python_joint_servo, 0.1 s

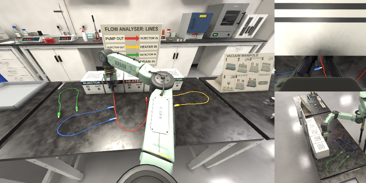R joints 6 105 -87 75 105 -97 53, 723 322 852, -1 0 -100, 30 -95 0, 12. Torso joints 531. Base. Head 14 39. Camera 239 20 1272, 75 18 -63, 24 -97 0
arm.servo_j([0.105, 1.833, -1.513, 1.311, 1.824, -1.700, 0.922])
arm.gripper.move(0.012)
torso.move(0.531)
base.move(0.000, 0.000, 0.000)
head.move(0.240, 0.681)

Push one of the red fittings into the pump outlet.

arm.servo_j([0.092, 1.829, -1.518, 1.280, 1.809, -1.695, 0.902])
arm.gripper.move(0.000)
